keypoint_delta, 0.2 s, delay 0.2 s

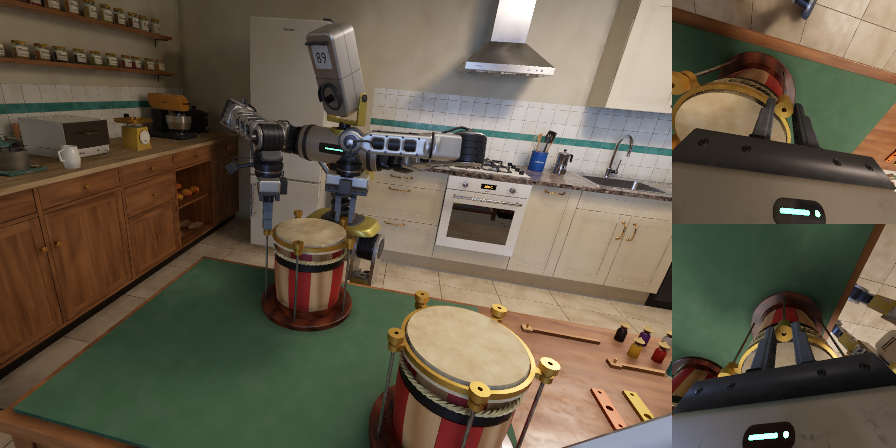R -144 328 826, -1 100 0, -24 0 97, 22. L 51 329 911, 0 100 0, 98 0 -19, 25. Base. Camera 572, 3 36 93, 100 -8 0

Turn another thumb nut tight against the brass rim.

R501500500496500522507500479 L500500500474500500526500499 B500500500
